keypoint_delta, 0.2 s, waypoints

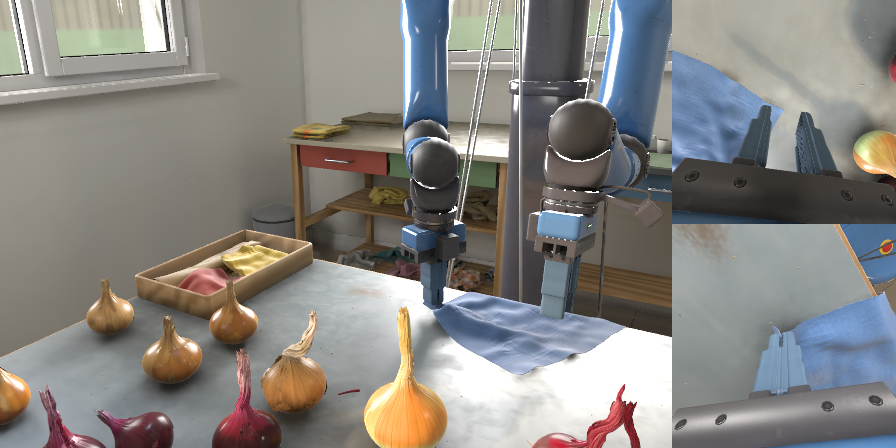R 148 420 891, 1 100 0, 89 -1 45, 2. L 275 343 687, -10 99 -13, -59 -16 -79, 29. Base. Camera 452, -1 31 95, 100 3 0

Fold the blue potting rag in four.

R482500501496500496502500503 L488501508501501502501500502 B500500500
